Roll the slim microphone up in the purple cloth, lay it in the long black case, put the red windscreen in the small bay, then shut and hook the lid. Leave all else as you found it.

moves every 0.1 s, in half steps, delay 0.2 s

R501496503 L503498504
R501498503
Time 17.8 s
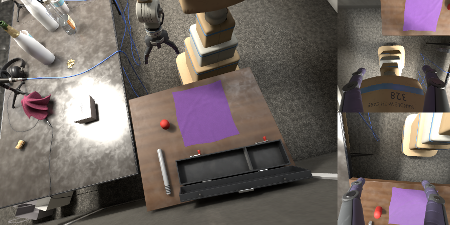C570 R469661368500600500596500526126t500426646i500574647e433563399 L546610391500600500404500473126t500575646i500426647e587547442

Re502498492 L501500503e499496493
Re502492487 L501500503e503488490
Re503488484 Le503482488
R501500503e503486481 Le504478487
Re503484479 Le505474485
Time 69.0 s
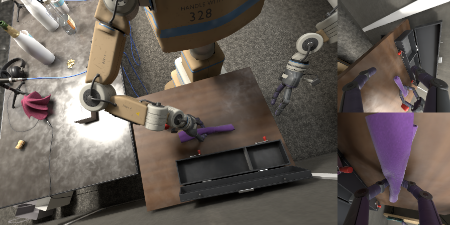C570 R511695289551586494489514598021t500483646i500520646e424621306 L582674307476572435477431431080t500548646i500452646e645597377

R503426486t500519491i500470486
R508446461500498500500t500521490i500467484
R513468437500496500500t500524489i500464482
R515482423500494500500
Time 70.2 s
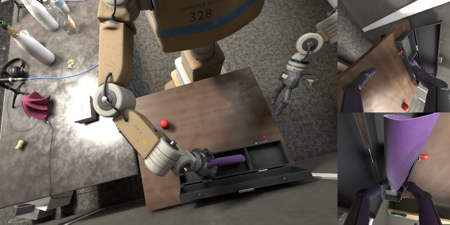C570 R518678252552586498481514597018t500485646i500520647e446606294 L582674307476572435477431431080t500548646i500452646e645597377

R496496503
hold
hold
hold
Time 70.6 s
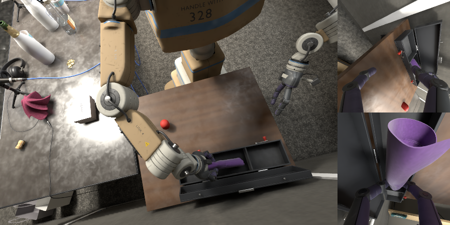C570 R518678251551586498481514597018t500485646i500520647e449605294 L582673307476572435477431431080t500548646i500452646e646597377

hold
hold
hold
hold
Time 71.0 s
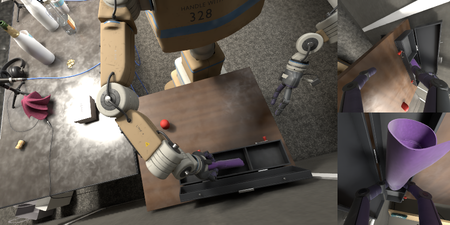C570 R518679251551586498481514597018t500485646i500520647e449605294 L582673307476572435477431431080t500548646i500452646e646597377

hold
hold
hold
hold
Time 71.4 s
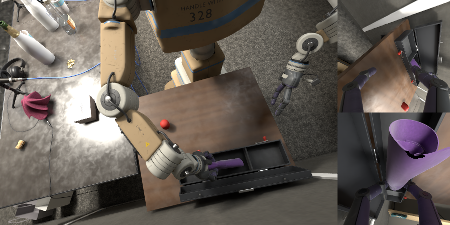C570 R518679251551586498481514597018t500485646i500520647e449605294 L582673307476572435477431431080t500548646i500452646e646597377

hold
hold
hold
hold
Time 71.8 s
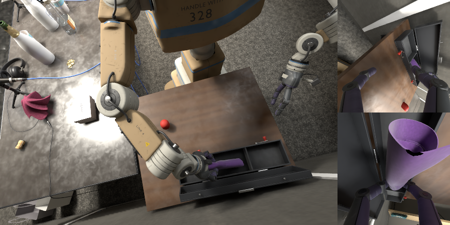C570 R518679251551586497481514597018t500485646i500519647e449605294 L582673307476572435477431431080t500548646i500452646e646597377

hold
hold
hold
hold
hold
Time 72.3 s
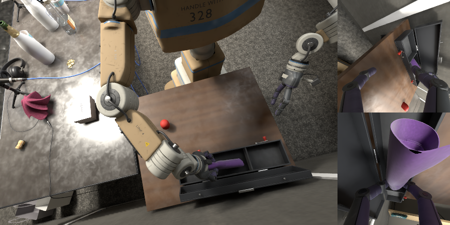C570 R518679251551586498481514597018t500485646i500519647e449605294 L582673307476572435477431431080t500548646i500452646e646597377

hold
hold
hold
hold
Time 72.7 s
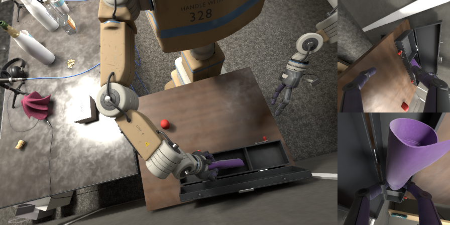C570 R518679251551586497482514597017t500485645i500519647e449605294 L582673307476572435477431431080t500548646i500452646e646597377

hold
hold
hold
R496512505
R492528503
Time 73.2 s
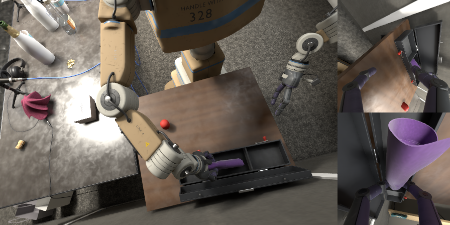C570 R518679251551586497482514597017t500486645i500519647e449605294 L582673307476572435477431431080t500548646i500452646e646597377

R490534502
R489534504
R494530504
R496528505t500521490i500467483
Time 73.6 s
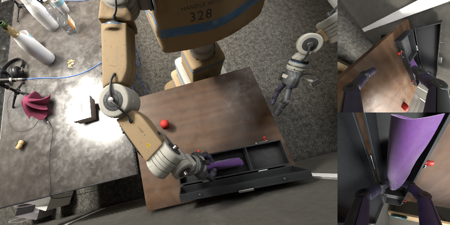C570 R517684251551586498482514597017t500486645i500519647e450608295 L582673307476572435477431431080t500548646i500452646e646597377

R498524504t500517493i500473488
R498522504t500514494i500476490
R497514505500500500500t500510496i500482493
Rt500501499i500494498
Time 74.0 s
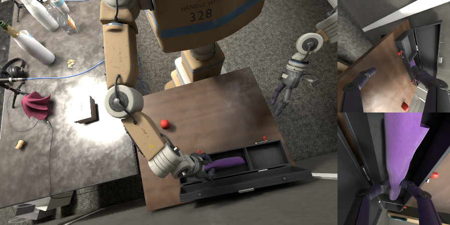C570 R516691251551586497482514597016t500485646i500518647e452611296 L582673307476572435477431431080t500548646i500452646e646597377

Rt500495500i500502500
Rt500496500i500504500
Rt500497500i500506501
Ri500507501
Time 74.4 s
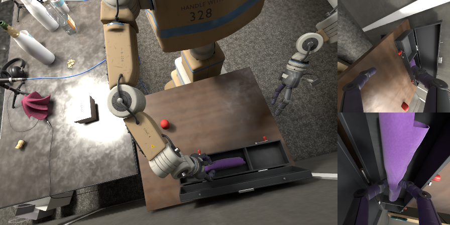C570 R517692250552586498482514597020t500480646i500516646e453611296 L582674307476572435477431431080t500548646i500452646e645598377

Ri500508501
Rt500501500i500509502
Ri500510502
Ri500511502
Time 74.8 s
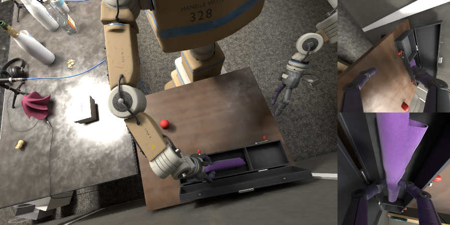C570 R517692250551586498481513597022t500477646i500516646e454611296 L582674307476572435477431431080t500548646i500452647e646598377

Ri500512502
hold
Ri500512502
Ri500513501
R497498510i500513501
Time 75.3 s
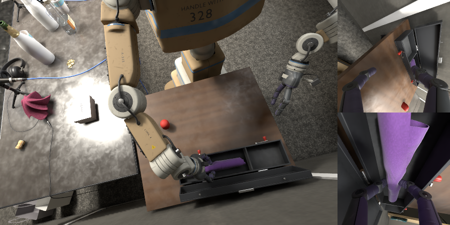C570 R517692250551586498482513597023t500478646i500518646e454611296 L582674307476572435477431431080t500548646i500452646e646597377

R497476510i500513501
R496450509
R497436505
R498434508t500491500i500506500
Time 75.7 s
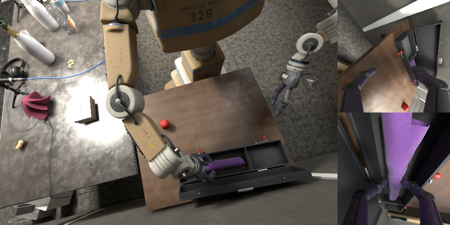C570 R516689251551586498481513597032t500478646i500526647e452610295 L582674307476572435477431431080t500548646i500452646e646598377

R493434528t500482500i500510499
R481440548501500498500i500508499
R459464562505500494500i500505499
R438486568509498491500
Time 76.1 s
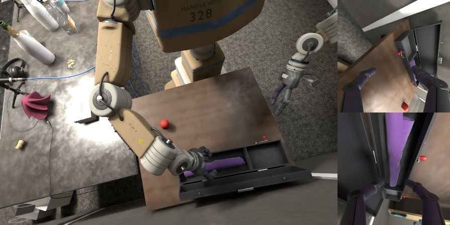C570 R515675255551586497482514597054t500466647i500536647e443605295 L582674307475572435477431431080t500548646i500452646e646597377

R427500567509498491500
R426508566510498489500
R424510565510498489500e415498546
R425510563510498489500
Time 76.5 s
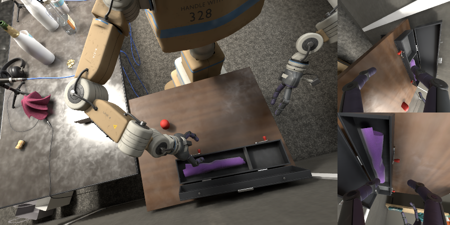C570 R502672269556583501482511598062t500461646i500539646e424607301 L582673307476572435477431431080t500548646i500452646e646597377

R424510565510498489500
R425508563510498489500
R427508562510498489500
R426510566510498489500
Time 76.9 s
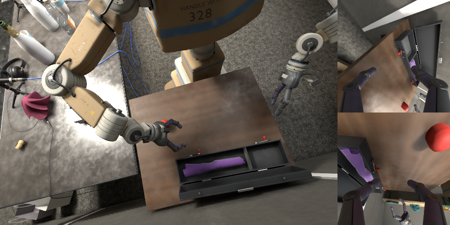C570 R486675282563578507482506598062t500461646i500539646e405606313 L582673307476572435477431431080t500548646i500452646e645597377

R424510565508498488500
R433508556507500490500
R461502534505500494500
hold
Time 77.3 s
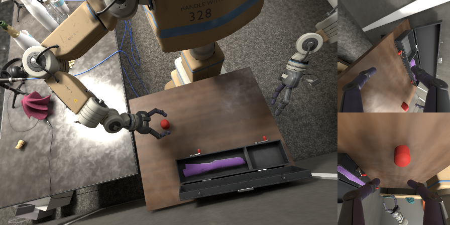C570 R469677296569572512482501598062t500461646i500539646e392600326 L582673307476572435477431431080t500548646i500452646e645597377

R501498503
hold
hold
hold
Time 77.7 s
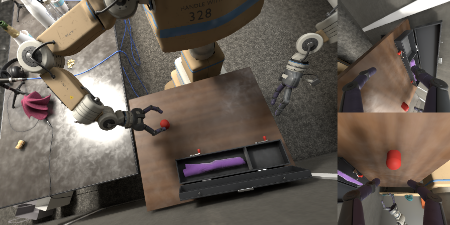C570 R466678299570570513482500598062t500461646i500539646e389597329 L582674307476572435477431431080t500548646i500452647e645597377

R502498501
R504498502
hold
hold
R501500503
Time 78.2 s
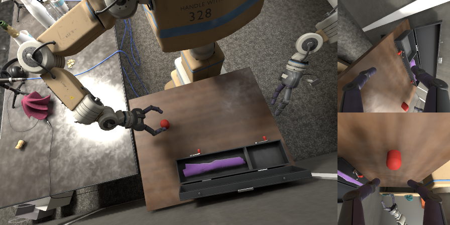C570 R467678299570570513482500598062t500461646i500539646e390597329 L582673307476572435477431431080t500548646i500452646e645597377

R505520503499500502500
R509540504
R507546504
R503542504
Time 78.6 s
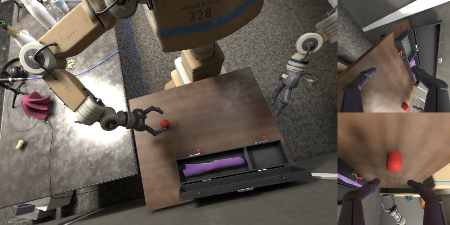C570 R467681299570571513481500598062t500461646i500539646e390598328 L582673307476572435477431431080t500548646i500452646e645597377

R501540503
R501536503
R501522503
hold
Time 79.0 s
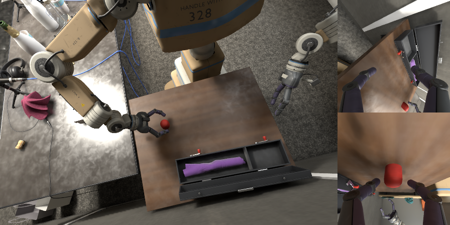C570 R468691299569571513481500598062t500461646i500539646e393604326 L582673307476572435477431431080t500548646i500452647e645597377

hold
Rt500506500i500494500
Rt500512500i500488500
Rt500512500i500488500
Rt500503499i500497499
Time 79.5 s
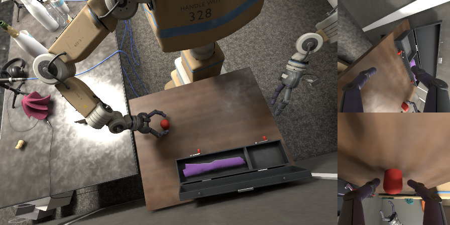C570 R468693299569571513482500598060t500462646i500538646e394606326 L582673307476572435477431431080t500548646i500452646e645597377

Rt500506498i500491498
Rt500502500i500498500
Rt500506499i500494499
Rt500507499i500492499
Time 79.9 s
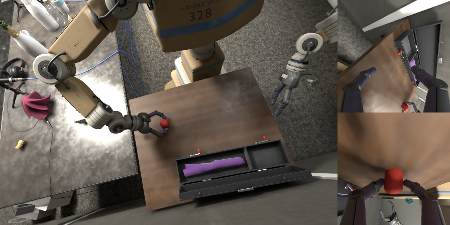C570 R468693299569571513482500598039t500472646i500528646e394606326 L582673307476572435477431431080t500548646i500452646e645597377

hold
Ri500491498
Rt500506499i500490498
Ri500491498
Rt500505499i500494499
R501492503t500503499i500497499
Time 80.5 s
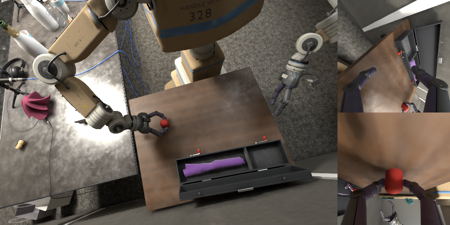C570 R468693299569571513482500598033t500476646i500525646e394606326 L582673307476572435477431431080t500548646i500452646e645597377

R501462503t500501500i500498500
R502432501i500499500
R514418498500504500500i500499500
R532424493500508500500t500501500i500499500
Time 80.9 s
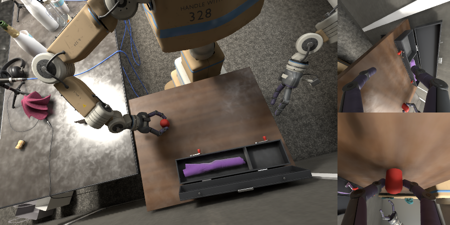C570 R468690299569571513482500598033t500476646i500525646e393604326 L582674307476572435477431431080t500548646i500452647e645597377

R560452482500516500500i500499500
R587480473500522500500i500501500
R603494468501526498500t500500499
R603498466500528500500e549546455
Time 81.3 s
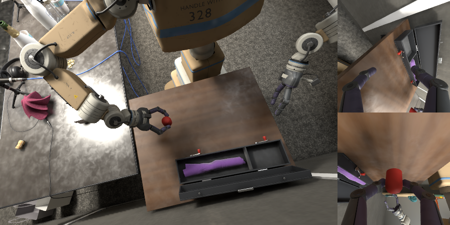C570 R475676297570571508488500599034t500475646i500526646e391599327 L582673307476572435477431431080t500548646i500452646e645597377

R603498468500528500500i500499500e557544452
R602496470498528499500t500502500i500496500
R601498471498528499500t500506499i500491498
R602498470497528501500t500507499i500490498
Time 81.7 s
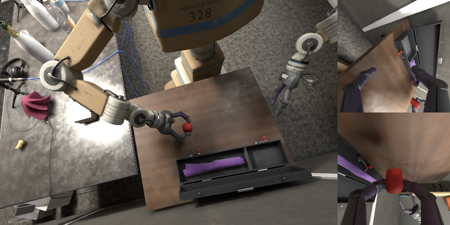C570 R497675288570571494509499600035t500475645i500527646e401609317 L582674307476572435477431431080t500548646i500452646e645597377

R603498468499528502500t500505499i500493498
R603498468500528500500t500503499i500496499
R602500470500528500500t500502499i500497499
R600500469497526501500t500501500i500498500
